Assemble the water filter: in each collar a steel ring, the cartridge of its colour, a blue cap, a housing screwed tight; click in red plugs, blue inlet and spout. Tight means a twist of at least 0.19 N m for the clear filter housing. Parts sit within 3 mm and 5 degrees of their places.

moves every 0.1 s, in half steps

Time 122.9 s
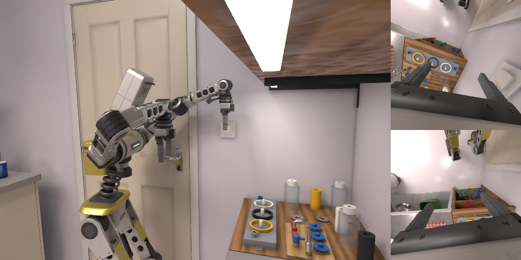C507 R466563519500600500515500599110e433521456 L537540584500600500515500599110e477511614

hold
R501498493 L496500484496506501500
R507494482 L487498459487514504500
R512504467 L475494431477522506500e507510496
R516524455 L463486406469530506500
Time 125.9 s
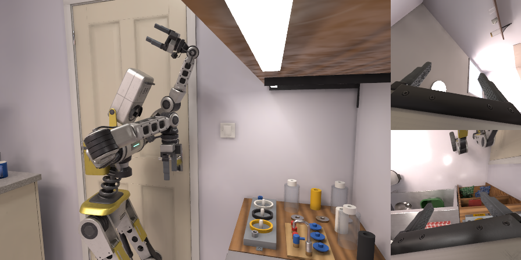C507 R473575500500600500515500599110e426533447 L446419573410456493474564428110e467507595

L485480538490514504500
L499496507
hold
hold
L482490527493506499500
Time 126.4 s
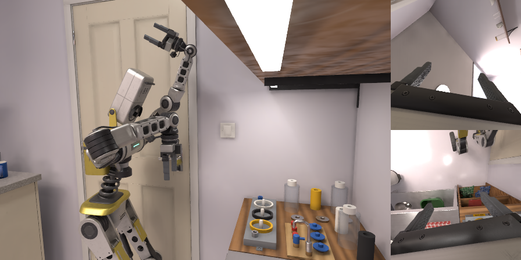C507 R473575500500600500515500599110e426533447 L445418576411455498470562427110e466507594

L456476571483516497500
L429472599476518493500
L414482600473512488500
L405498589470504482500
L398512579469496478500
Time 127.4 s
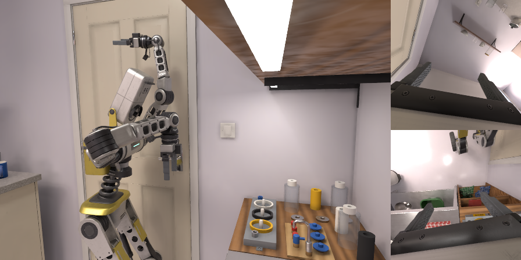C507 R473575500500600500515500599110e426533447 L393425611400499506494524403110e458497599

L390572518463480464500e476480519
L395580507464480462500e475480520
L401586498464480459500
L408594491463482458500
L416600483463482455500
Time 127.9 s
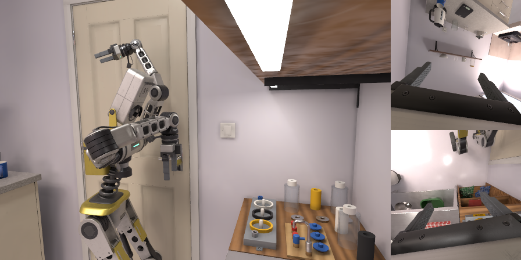C507 R473575500500600500515500599110e426534447 L366448611408535483514489402110e451492604

L426606473464482451500
L435608467464482448500
L446614458464482445500
L458616451467484442500
L474618444470484440500
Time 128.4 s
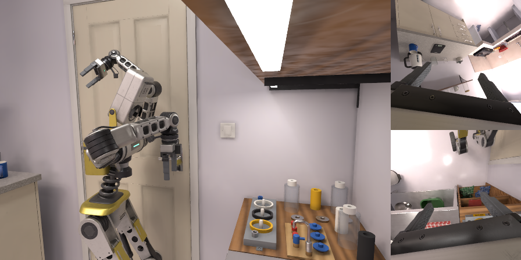C507 R473575500500600500515500599110e426534447 L352478600439565454513451414110e441487607

L489618439472486437500
L503610439475486437500e465488510
L516600440481486439500e469488526
L523582450487488448500e475490523
L525560463491492458500
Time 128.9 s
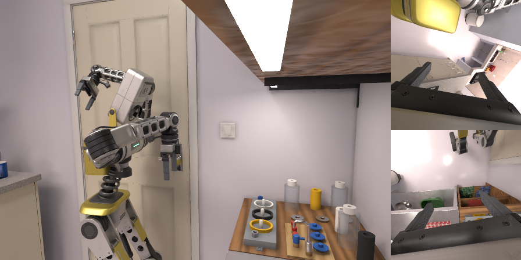C507 R473575500500600500515500599110e426534447 L355505585485577437491436424110e432484611

L517534477494494475500
L507514490
hold
L501500501500500500500
hold
L499500501 B503500499
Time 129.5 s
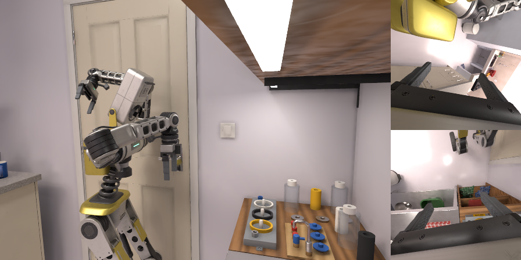C507 R473575500500600500515500599110e426533447 L356508583492576436487435425110e430484611

B512500495
B525500490
B538499485
B549499482
B556499479
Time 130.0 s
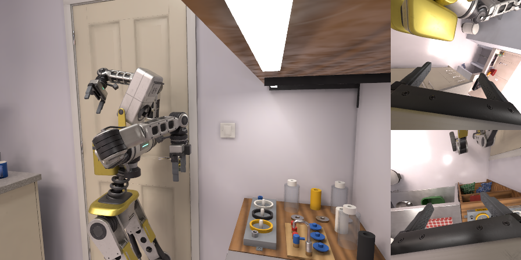C507 R485575495500600500519500598110e436533443 L371508582490576436484435425110e446484607

B561499476
B564499474
B565498474
B563498476
B557499478
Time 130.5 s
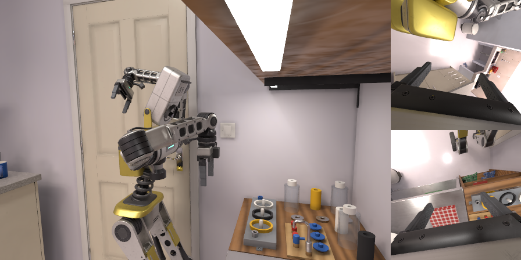C507 R511575480500600500528500596110e457533433 L406508578484576437478435427110e483484596

B550499481
B540499484
B529500488
B517500493
B506500499
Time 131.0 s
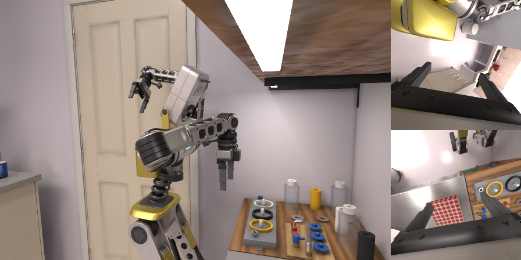C507 R525575471499600500533500594110e469533427 L426508574480576438474435428110e503484588

B500500507
B499500516
B501500525
B503500534
R501500501 L501500499 B504500543
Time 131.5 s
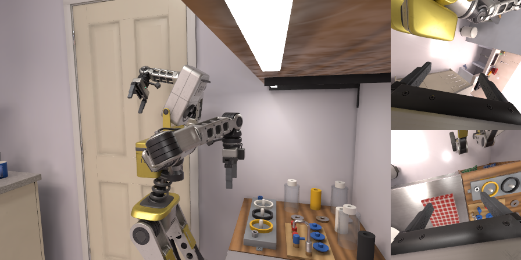C507 R531575475500600500526500596110e478533428 L425508571485576437479435427110e501484590

R501500501 B504500551
B504500558
B505500564
R501500501 B505501570
B505501575
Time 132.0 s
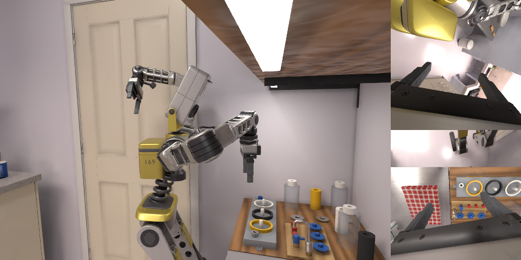C507 R549575492500600500504500600110e509533434 L424508561499576435495436424110e494484597

B505500579
B506500581
B506500582
B506501583
B506501582
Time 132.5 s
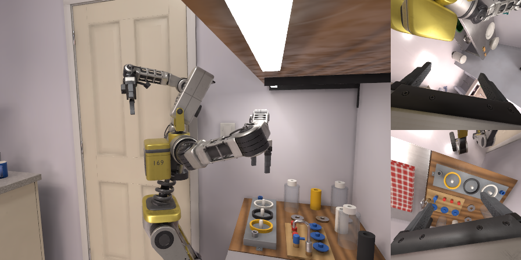C507 R567575520500600500474500597110e545533452 L427508548518576438518436426110e483484604

B505501581
B505500578
B505500574
B505500569
B504500563
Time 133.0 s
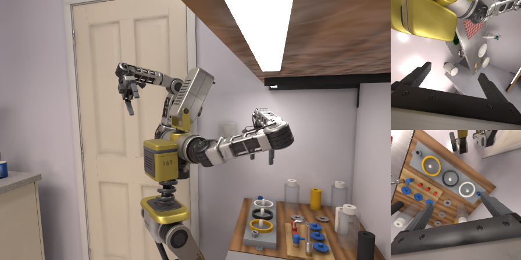C507 R575575550500600500448500586110e573533479 L432508538535576446538436434110e471484607

B504500557
B503500549
B503500541
R500500497 B502500533
B502500524
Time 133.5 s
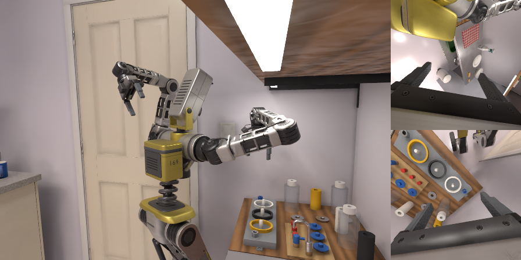C507 R575575568500600500434500575110e586533498 L437508532544576453549435442110e463484607

B501500514
hold
hold
R503500497500502500466 B500500500
R520502491500506500500
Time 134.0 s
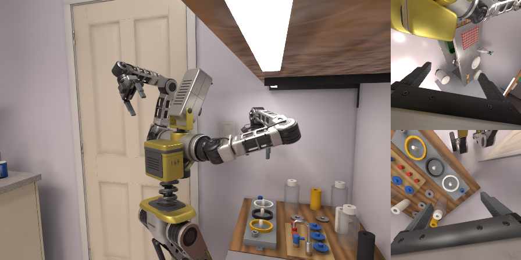C507 R575575571500600500433500574102e588533501 L438508531545576454551435443110e462484607

R541506481499512501500
R563518469497524503500
R579532462497534503500
R587542459499542504500
R587548459499546504500
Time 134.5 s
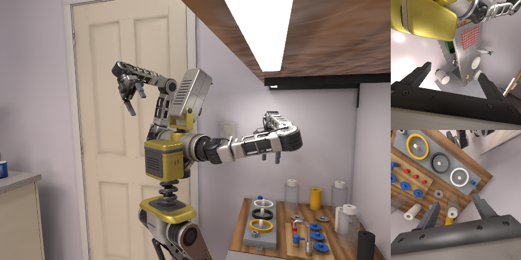C507 R590580564497600498449500586076e587540494 L438508531545576454551435443110e462484607

R587550459499550504500
R586550461499554504500e494516483
R586550461499556504500
R584552462499558504500
R582558462500560506500
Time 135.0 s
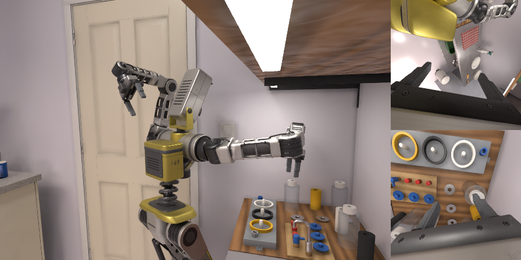C507 R616595553491600500501500600076e586546490 L438508531545576454551435443110e462484607

R582560465501560504500
R577564466501558504500
R573570471501554504500
R568576474504552504500
R562582477503548503500
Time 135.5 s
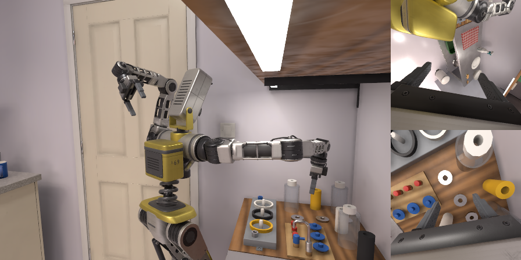C507 R636613545487599507551500586076e589551494 L438508531545576454551435443110e462484607

R551590480503544503500
R539592488504538501500e513528532
R523582494503528500500e512522525
R511564500501516499500
R504536501500508500500
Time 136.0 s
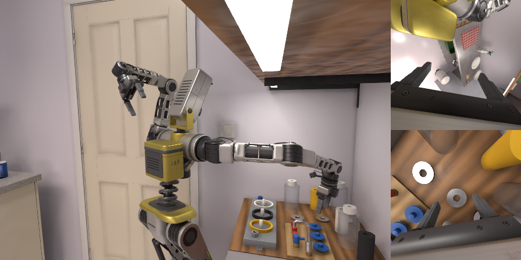C507 R645635541488599513574500567076e592558501 L438508531545576454551435443110e462484607

hold
hold
hold
hold
R500518497
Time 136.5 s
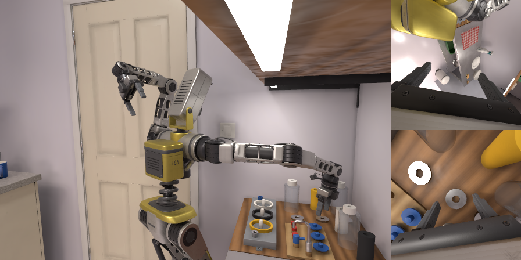C507 R645637541489599513575500566076e592558502 L438508531545576454551435443110e462484607

R500534494
R501540496
R501532499
R500518500
R500506500501500499500
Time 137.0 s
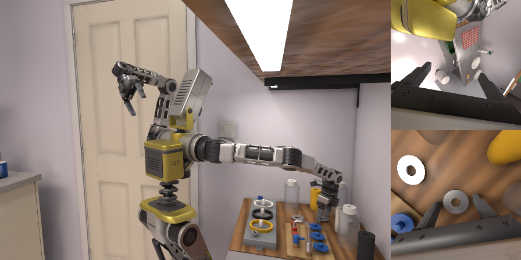C507 R646644541489599513575500566076e592562504 L438508531545576454551435443110e462484607

R500500500
hold
hold
R500500500500500500473
hold
